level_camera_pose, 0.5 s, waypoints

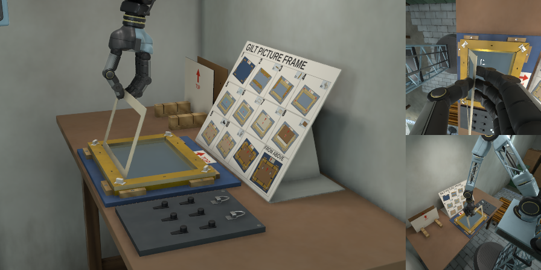R -211 347 1429, -17 98 -8, 91 18 37, 0, tips 0 -10 175, 30 9 177, 0 9 177, -30 8 178. Base. Camera 538, 0 31 95, 100 0 0
R447587607483598492591518537000t500500500i500500500m500500500r500500500 B500500500

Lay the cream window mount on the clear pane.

R447590607486599493592516537000t500498500i500502500m500501500r500502500 B501500500
